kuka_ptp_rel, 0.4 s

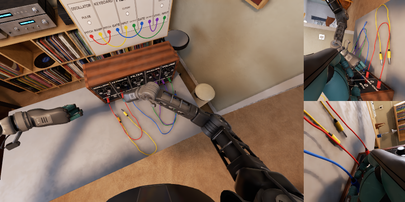R joints 40 16 -60 97 -129 55 122, 506 110 908, 54 16 -82, -29 96 0, 10, tips 18 29 106, 18 63 108, 6 44 64, -11 43 57. L joints 85 112 -89 136 128 -45 -107, 381 329 1078, 65 -10 -75, 14 99 -1, 14, tips 17 -27 107, 17 -67 108, 6 -43 75, -10 -40 66. Torso joints 457. Base. Head -5 68. Camera 216 -5 1516, 37 -3 -93, -8 -100 0

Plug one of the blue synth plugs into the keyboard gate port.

R: PTP_REL {A1 -1.64, A2 1.47, A3 -0.21, A4 3.31, A5 -2.09, A6 -0.24, A7 1.41}
R: GRIP(1.4)
R: SET_thumb({thumb_x -1.0, thumb_y 4.7, thumb_z -0.1})
R: SET_index({index_x 0.6, index_y -6.1, index_z 0.1})
R: SET_middle({middle_x 0.0, middle_y -0.4, middle_z 7.2})
R: SET_ring({ring_x 1.0, ring_y -2.3, ring_z 6.8})
L: GRIP(13.9)
